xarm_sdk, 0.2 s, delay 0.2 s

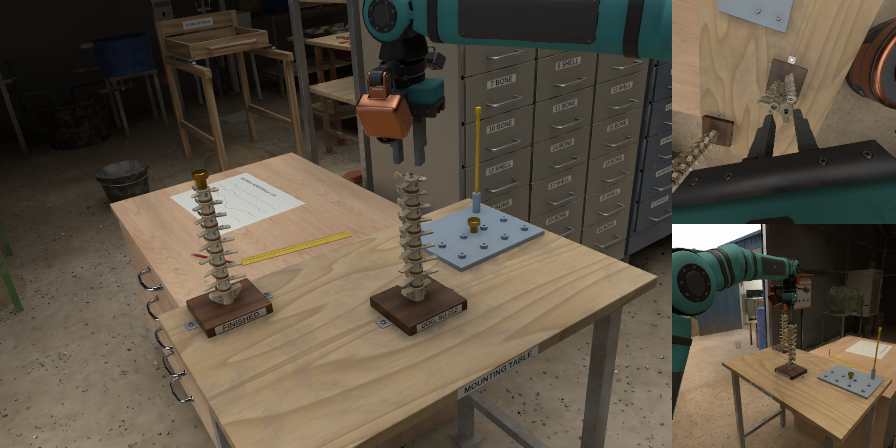R 844 17 291, 0 -3 -100, -98 -19 0, 26. Camera 338 740 605, 62 -66 -43, -76 -65 -10
arm.set_servo_cartesian([843.9, 16.7, 290.6, 180.0, -1.6, -79.1])
arm.set_gripper_position(200)

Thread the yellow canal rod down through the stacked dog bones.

arm.set_servo_cartesian([869.2, -105.2, 308.7, 180.0, -9.0, -71.5])
arm.set_gripper_position(248)
